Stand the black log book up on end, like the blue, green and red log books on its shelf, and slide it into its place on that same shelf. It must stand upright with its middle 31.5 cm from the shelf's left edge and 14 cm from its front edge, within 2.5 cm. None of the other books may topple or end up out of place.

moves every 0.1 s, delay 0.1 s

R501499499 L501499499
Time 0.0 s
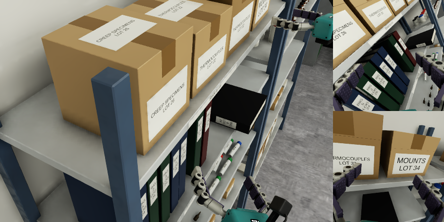C540 R587595483431507572572509568116e667582337 L528630361482507598591540513116e630576296

R501501499 L501500499
R501505499e500507500 L501505499e499507500
R501513499e500515500 L501513499e500515500
R502521499e500523500 L501522499e500523500
R502529499e500527500 L501529499e496526500
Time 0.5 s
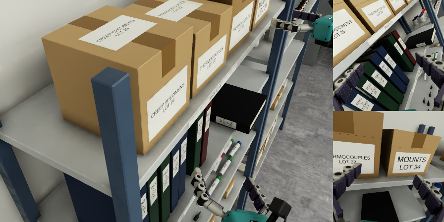C540 R587597483431507572572509568116e668584337 L528632361482507598591540513116e630578296

R502532499e500528501 L501533499e494527500
R501532499e500528501 L502532499e496528500
R501529499e500528501 L502530499e498528500
R501528499e500528500 L502528499e500528500
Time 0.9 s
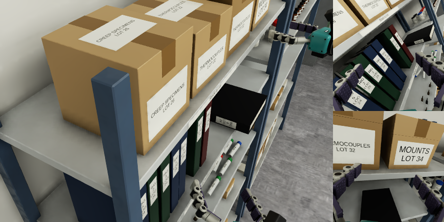C540 R587607483431507572572509568116e667592337 L528642361483507598591540513116e628586296

R502527499e500528500 L502527499e500528500
R502527499e500528500 L501527499e500528500
R501526499e500528500 L501526499e500529500
R501526499e500529500 L501526500e500529500
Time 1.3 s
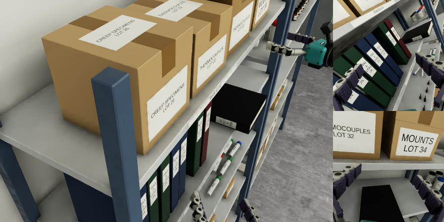C540 R587616483431507572572509568116e667601337 L528651361483507598591540513116e628594296

R501527499e500529500 L501527500e501529500
R501527499e500529500 L501527499e500529500
R502525499e500529500 L501525499e502529500
R501520499e500529500 L501520499e506530500
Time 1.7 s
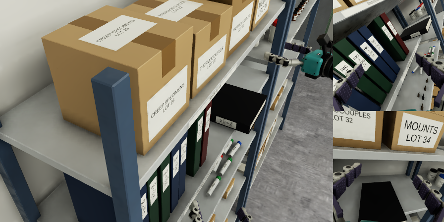C540 R587624483431507572572509568116e667610337 L528660361483507598591540513116e628603296

R501513499e500522499 L501513499e507523500
hold
hold
hold
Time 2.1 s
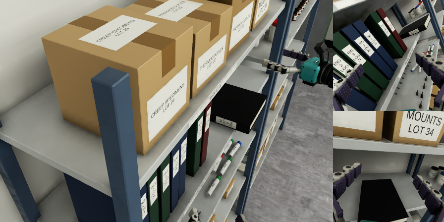C540 R587630483431507572572509568116e668617337 L528665361483507598591540513116e630611296

hold
L505502508500500503500
L510505518500500506500
L516510533500500511500
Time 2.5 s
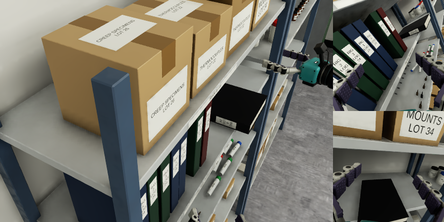C540 R587630483431507572572509568116e668618337 L528666361482507598590541513116e630611296

L522513544500500514500
L526516553499501517500
L530517558499501519500
L532517560499500521500
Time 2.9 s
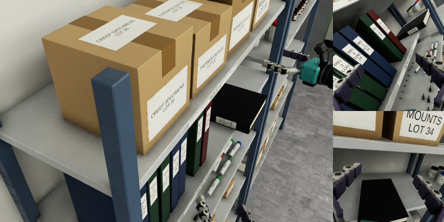C540 R587630483431507572572509568116e668618337 L534669373482505598584552513116e629611292

L533517561499500521500
L534516561498500521500
L535516561498500520500
L536516561497500520500
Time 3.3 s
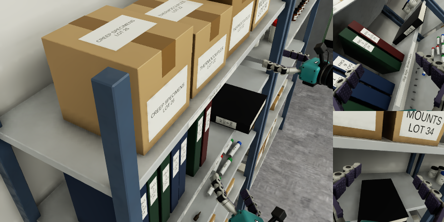C540 R587630483431507572572509568116e668618337 L543675392481501598571570513116e620610290

L536516561497500520500
L537516561496500520500
L537516561496500520500
L538517560496500520500
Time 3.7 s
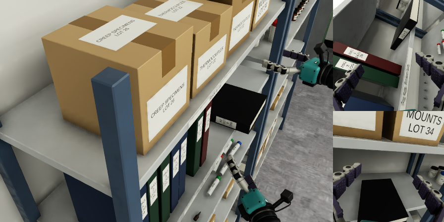C540 R587630483431507572573509568116e668618337 L553680412480500598554583511116e608609298

L538517560496499520500
L538518560496499520500
L538518559495499519500
L538519559495498519500
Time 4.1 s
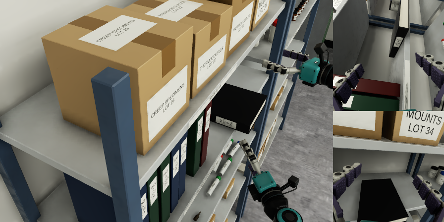C540 R587630483431507572573509568116e668618337 L564686431479499598535593508116e601611315

L538519558495498519500
L538518556496498518500
R501498498 L536517552496498517500
L530515544497498515500
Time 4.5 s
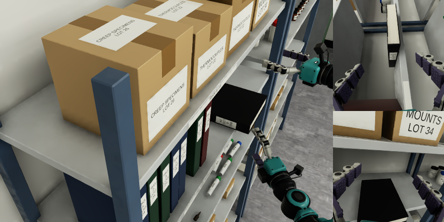C540 R587630483431507572573509568116e668618337 L575692449477500597515599504116e602616331

L524512534497499512500
L515508521
hold
L504500502499500501500
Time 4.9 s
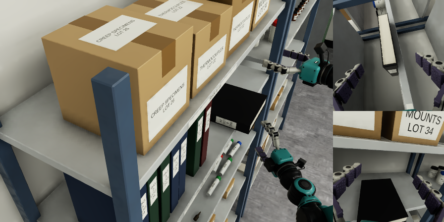C540 R588630484431507572573509568116e668618337 L584697462475499597501600501116e605622342

hold
hold
hold
hold
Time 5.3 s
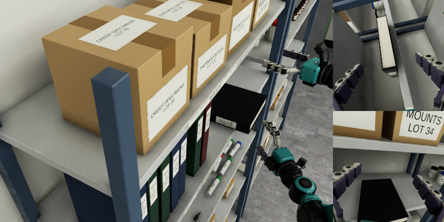C540 R587630483431507572572509568116e668618337 L584697463475500597500600500116e606622343

L497498508500500500469
L494497519
L491497532
L490497540
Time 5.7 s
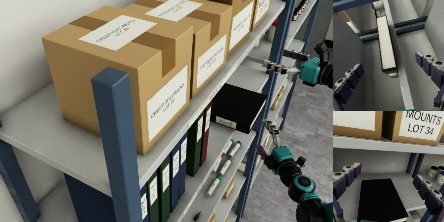C540 R588630483431507572572509568116e668618337 L584697465475500597500600500116e605622343

L489497543
L490496542
L491496537
L493496531
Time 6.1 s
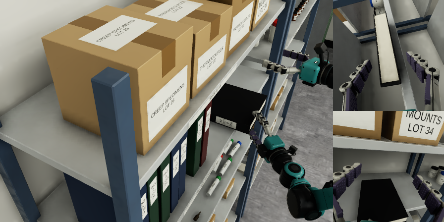C540 R588630484431507572572509568116e668618337 L580697478475500597500600500085e604626349

L495497520
hold
L499498503
hold
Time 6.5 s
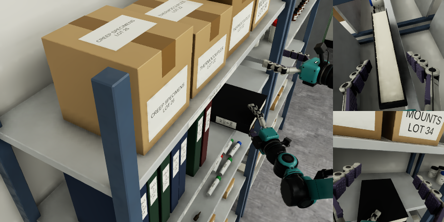C540 R588630484431507572572509568116e668618337 L578696487475500597500600500085e603629352

hold
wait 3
L501498497
L501497497
hold
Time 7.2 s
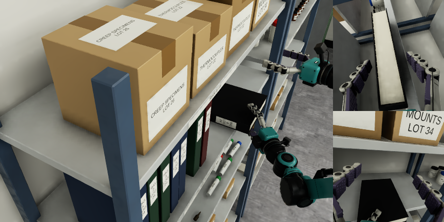C540 R588630484431507572572509568116e668618337 L578696487475500597500600500085e603629352

L501497497
hold
hold
R500489498 L500498498500500500460
R500479499 L500498498500500500460
